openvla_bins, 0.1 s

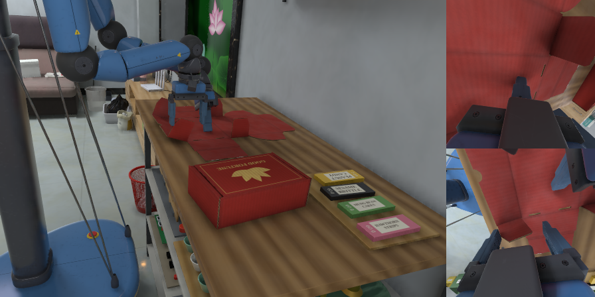R -114 -90 1086, -8 92 39, 93 -7 37, 90. L -55 -72 1207, 12 99 -5, 36 -8 -93, 0. Base. Camera 431, 7 -92 -39

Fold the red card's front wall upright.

136 125 130 128 128 128 238 128 128 128 128 128 128 0 128 128 128
